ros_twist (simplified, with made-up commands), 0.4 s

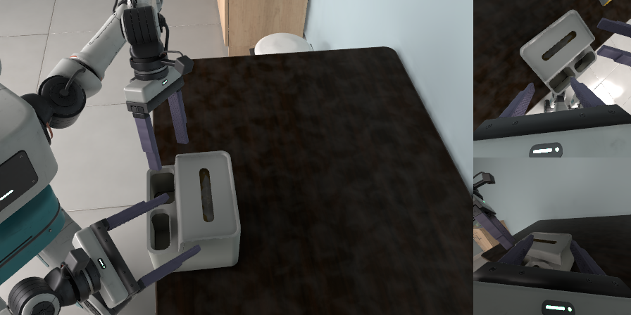R 418 190 161, 20 96 -18, 89 -25 -37, 97. L 278 317 148, 30 -17 -94, 21 -95 24, 95. Camera 781 -114 907, -39 51 -77, 79 62 1

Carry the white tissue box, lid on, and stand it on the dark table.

right_twist: {linear: {x: -0.026, y: 0.043, z: -0.063}, angular: {x: 0.00, y: 0.00, z: 0.07}}
right_gripper: {position: 0.097}
left_twist: {linear: {x: 0.038, y: -0.024, z: -0.059}, angular: {x: -0.01, y: 0.00, z: -0.10}}
left_gripper: {position: 0.095}
